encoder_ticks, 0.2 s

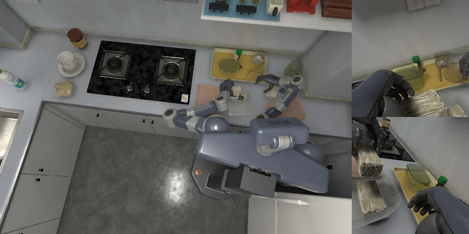R joints -32 52 53 74 9 -107 -61, 539 -33 115, -17 26 -95, 51 85 14, 62, tips 15 8 125, 21 85 126, 4 85 125, -13 85 121, -28 87 109. L joints 75 56 -103 134 12 -69 86, 445 153 161, 34 -35 -87, -92 -31 -24, 46, tips 15 -14 124, 21 -73 125, 4 -77 125, -12 -76 121, -28 -85 109. Torso joints 617. Base. Camera -205 292 1422, 28 12 -95, 30 -95 -3
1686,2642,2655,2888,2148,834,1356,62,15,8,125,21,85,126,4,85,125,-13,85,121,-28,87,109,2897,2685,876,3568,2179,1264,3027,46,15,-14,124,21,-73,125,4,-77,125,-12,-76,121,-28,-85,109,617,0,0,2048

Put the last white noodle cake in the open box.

1790,2677,2613,2774,2161,803,1238,62,15,9,125,21,86,126,4,85,125,-13,85,121,-28,87,109,2849,2635,835,3583,2099,1214,3056,31,15,-17,125,21,-73,125,4,-74,125,-12,-76,121,-28,-85,109,617,0,0,2048
